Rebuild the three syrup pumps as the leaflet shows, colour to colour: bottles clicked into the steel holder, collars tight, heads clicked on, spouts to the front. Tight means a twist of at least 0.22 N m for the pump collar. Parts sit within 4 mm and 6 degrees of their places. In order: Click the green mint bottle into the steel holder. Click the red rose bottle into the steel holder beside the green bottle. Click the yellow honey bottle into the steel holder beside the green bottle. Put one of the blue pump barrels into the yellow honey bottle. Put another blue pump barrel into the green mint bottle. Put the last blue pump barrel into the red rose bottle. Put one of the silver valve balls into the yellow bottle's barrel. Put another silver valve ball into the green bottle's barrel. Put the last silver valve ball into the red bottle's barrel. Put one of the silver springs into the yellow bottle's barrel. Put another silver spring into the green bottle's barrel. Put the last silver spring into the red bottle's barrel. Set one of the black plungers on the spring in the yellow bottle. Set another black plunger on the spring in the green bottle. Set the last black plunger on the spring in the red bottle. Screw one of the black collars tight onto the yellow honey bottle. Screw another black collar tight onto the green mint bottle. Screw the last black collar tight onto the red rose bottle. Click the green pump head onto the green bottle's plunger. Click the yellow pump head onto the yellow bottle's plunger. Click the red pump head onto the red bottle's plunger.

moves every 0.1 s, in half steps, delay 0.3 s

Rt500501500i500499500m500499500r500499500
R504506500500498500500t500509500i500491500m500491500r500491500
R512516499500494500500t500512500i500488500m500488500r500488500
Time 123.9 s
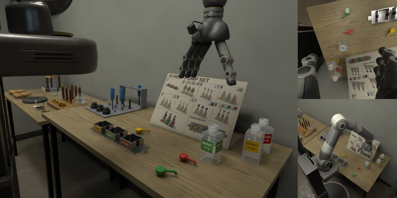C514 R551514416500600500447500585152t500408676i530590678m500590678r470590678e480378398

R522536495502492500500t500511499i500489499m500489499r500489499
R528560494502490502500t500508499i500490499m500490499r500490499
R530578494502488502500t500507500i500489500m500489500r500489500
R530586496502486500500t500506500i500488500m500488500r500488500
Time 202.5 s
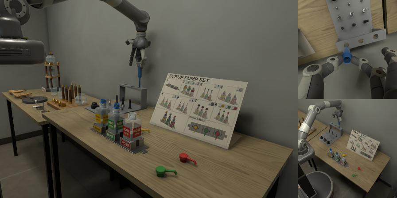C514 R489516577499600505459495591017t500478675i530596675m500519677r470598675e422418508

R500498394498508500500
R498498392498508500500
R498498392498508502500
R498500392498510502500
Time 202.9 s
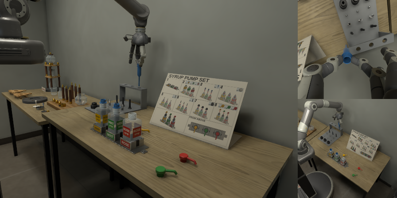C514 R489514555499600506465494593017t500478675i530595676m500519677r470595676e417403499

R500500394498510500500
R498500396498508500500
R496500394498508502500e492470459
R498500394498508502500e494472462
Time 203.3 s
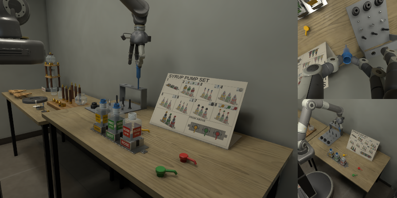C514 R489514531499600506472495596017t500478675i530594676m500519677r470595676e415392488

R500500394498508500500e496474458
R500498394500508500500e498476458
R498498392500510502500
R498500394498510502500
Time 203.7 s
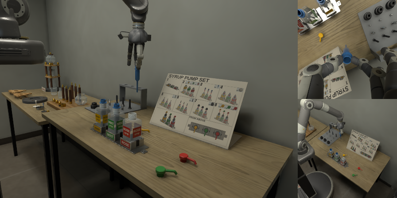C514 R489514507500600505477495597017t500478675i530594676m500519677r470595676e414385478

R498502394498508500500
R498500394498508500500
R498498392498508500500
R500500392500508500500
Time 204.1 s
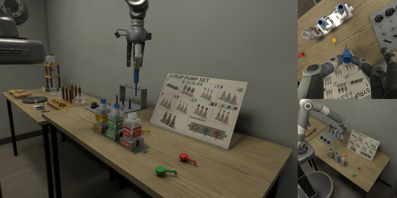C514 R488514484500600506484494599017t500478675i530594676m500519677r470595676e415380468

R498500394500508502500
R498500394498508502500e508496472
R498504398498508500500e511498477
R497508408498508500500e515500477
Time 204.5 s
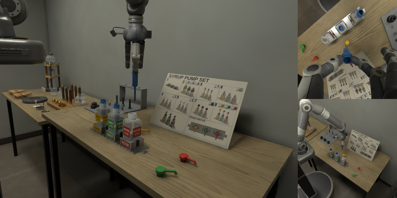C514 R488514460500600506490494599017t500478675i530594676m500519677r470595676e416378458

R500514434498506500500e517504485
R500518464500504500500e518508495
R501514486
hold
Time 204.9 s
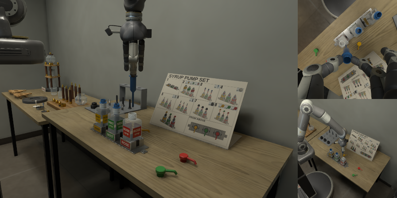C514 R488515440500600505495495600017t500478675i530594676m500519677r470595676e419378453

R500500500498500500500
hold
hold
R500520502t500512496i500501500m500481492r500501500
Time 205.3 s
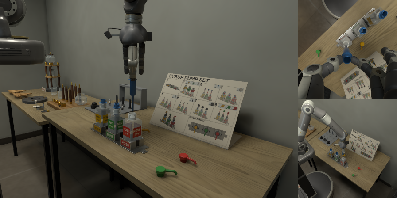C514 R488517438500600505496495600017t500478675i530594676m500519677r470595676e421379454

R498542504t500519492i500502499m500471486r500501499
R500564502t500520492i500501500m500469485
R500576502t500521492m500469485r500499500
R500568500i500499500
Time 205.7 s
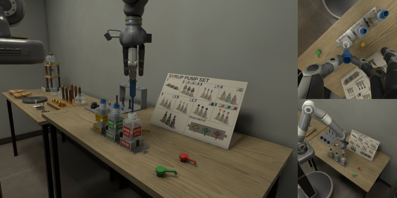C514 R488522439499600505496495600017t500478675i530595676m500518677r470596676e424381455

R500550500
R500542500
R500544500t500519492m500470486
R500552500e534530502
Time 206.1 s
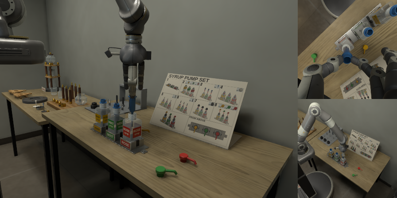C514 R488536439499600505496495600016t500478675i530595676m500518677r470595676e434387456

R500554500t500518493m500471487
R500540500
R500522500
R498510500
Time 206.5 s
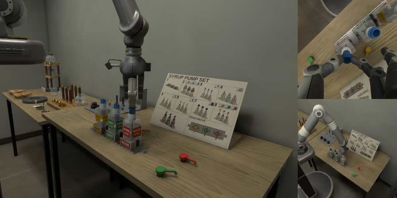C514 R488548439499600505496495600017t500478675i530595676m500518677r470595676e442394456

Rt500517493m500472487
Rm500473487
hold
Rt500515494m500479491
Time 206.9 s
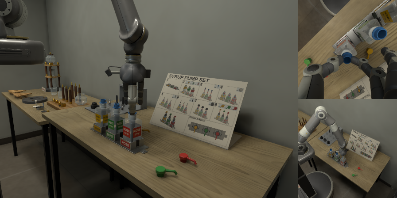C514 R488551439500600505496495600017t500478675i530595676m500518677r470595676e444395455

Rt500505500i500505498m500485496r500505498
Rt500479508i500515493m500512504r500513493
Rt500450507i500518490m500543507r500522487
Rt500436500i500520487m500567502r500520487
Rt500448495i500515489m500556497r500515490
Rt500470493i500512490m500534493r500510492
Rt500486495m500514495r500506495
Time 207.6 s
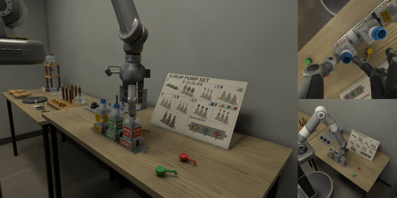C514 R488551439500600505496495600069t500450684i530610668m500543684r470611667e444395455

Rt500492497
R500496500t500500498m500498499
R500480500t500510499m500489500
R498464506m500488500
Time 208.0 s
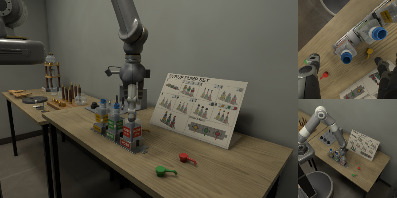C514 R488551439500600505496495600152t500411678i530623658m500588679r470622660e444395455

R482464539500496500500t500510499m500489500
R468472576498494500500t500508499m500489499
R459482596498492500500t500507500m500489500e451480555
R456488602498492500500t500506500m500489500
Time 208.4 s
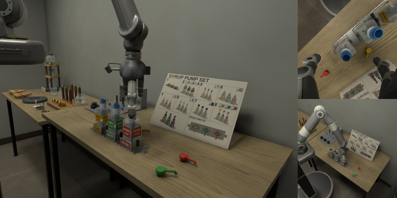C514 R488547439500600505496495600138t500418677i530625657m500580679r470622660e441393455

R456492600500492500500t500507500m500488500
R456492600500492500500t500507500m500489500
R458490600500492500500t500508500m500489500
R458492600500492500500t500508499m500488500
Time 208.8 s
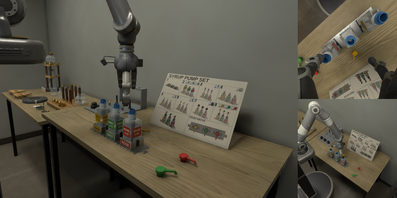C514 R478542461500600504490496599115t500427676i530625657m500565678r470622660e427387468

R456494600500492502500t500509499m500488496e451502549
R456494600500492500500t500509499m500488491
R456500602500492500500t500510500m500487484
R458508600500492500500t500510500m500488486
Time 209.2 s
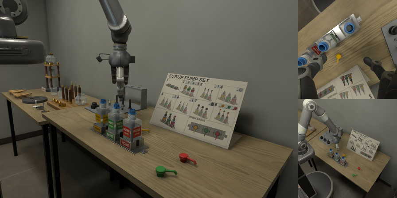C514 R468540483500600503484497599092t500435676i530625657m500550678r470622660e416386478

R459518596498492500500t500510500m500489491
R458524598500492500500t500512493m500490497
R459534596500492500500t500512488m500494499e475534557
R461540592500492500500t500512485m500495500e475542559
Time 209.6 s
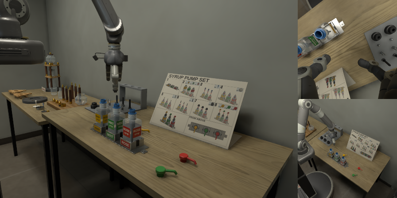C514 R459541505500600502478498598064t500446676i530625657m500533662r470622660e407389488

R461546590500492500500t500512488m500495500e479546557
R463548588502492500500t500509493e481548555
R463550588502492500500t500507497e479552553
R463550590500492500500t500505499e477554549
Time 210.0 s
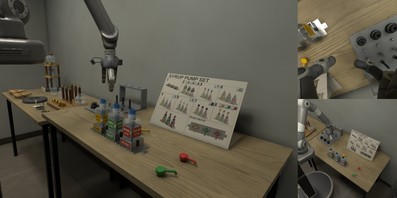C514 R449549526500600501473499596040t500462663i530625657m500525660r470622660e401398501

R461550590500492498500t500505500e475556547
R461550588502492498500t500503500m500499499e473558545
R463550588502492500500t500504499i500497503m500494497r500501499e474562543
R463550588502492500500t500503500i500500501m500499500r500503497
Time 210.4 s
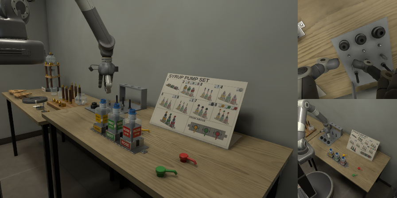C514 R441560546500600500467500594028t500470657i530625657m500522660r470622660e396411513

R465550584502492500500t500503499i500499501m500496499r500502498
R468550576500492500500t500506498i500494505m500492497r500499501
R477544553t500502501i500501499m500502501r500505496
R488534527502498500500m500505502
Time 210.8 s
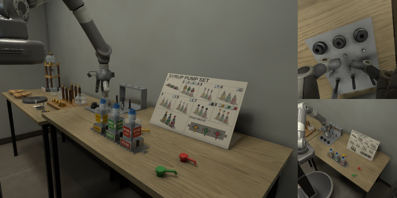C514 R432571566500600500461500592022t500474657i530624658m500519659r470621660e390426522

R497518510r500504496
hold
Rr500502498
Rr500504496
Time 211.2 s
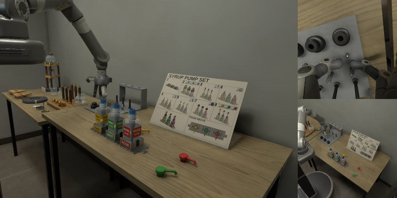C514 R427580576500600499459501591020t500477658i530624658m500520660r470623658e388436526

R502500498
R502510498
R500520498r500503497
R500526498
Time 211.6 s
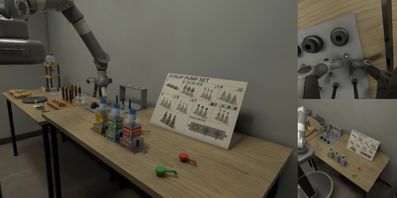C514 R428580576500600500459500591022t500476658i530625657m500521660r470622660e389435526

R500526498
R500524498
R498520498e496518506
R500510500r500503497
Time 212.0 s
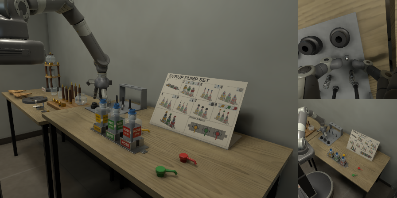C514 R428585575500600500459500591022t500476658i530625657m500521660r470621660e390439527

hold
hold
Rr500503497
Rt500505500m500496500r500505496
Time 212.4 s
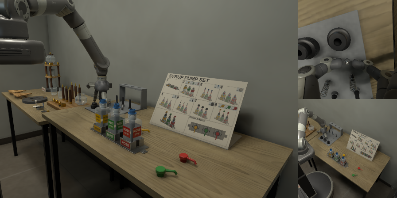C514 R428588575500600500459500591022t500476658i530625657m500521660r470621661e389442528

Rm500495500
Rt500505500m500495500
Rt500504500m500495500
Rt500503500m500495500
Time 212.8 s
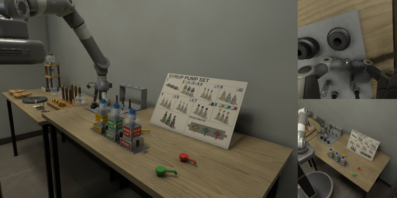C514 R428588575500600500459500591018t500478658i530625657m500520660r470621661e389442528

Rt500504500m500495500
Rt500499499m500499500
Rt500502497i500498502m500496497r500500499
Rt500504496i500493506m500492494r500497503
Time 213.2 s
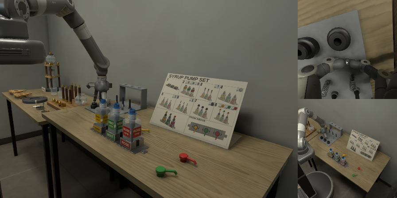C514 R428588575500600500459500591009t500482659i530625657m500514660r470623659e389441528

Rt500506496m500489494r500493506
Ri500492506m500490495r500492506
Rt500506497i500492506m500490495r500492506
Ri500492506r500493505
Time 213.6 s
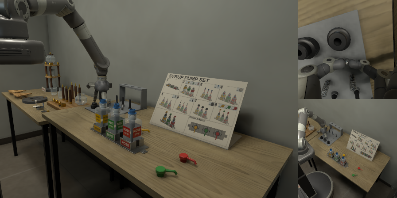C514 R428588575500600500459500591007t500483657i530621660m500513659r470620662e389442528

Ri500492505r500493505
Ri500492505m500489495r500494504
R500498498i500492505r500496502
R500484494i500492505r500499500
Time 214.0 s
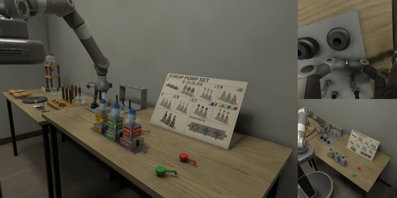C514 R428588575500600500459500591006t500483657i530612667m500513659r470611668e389442528

R503466486i500492504r500498501
R510452459t500506498m500489494r500495503
R516446431
R519446415i500496502
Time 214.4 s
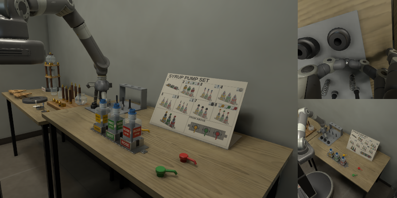C514 R428586574500600500459500591005t500483657i530602673m500512660r470606671e389438527

R521446411500500500500
R519446409e518428459
R519448407
R521450407
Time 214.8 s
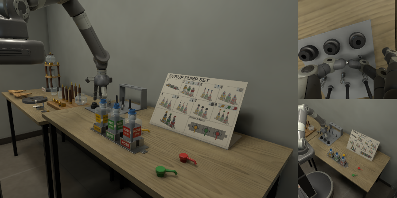C514 R432574559500600501459499591005t500483658i530596676m500512660r470601674e395420519

R523454407
R524456403
R522460401
R522466401e523456449
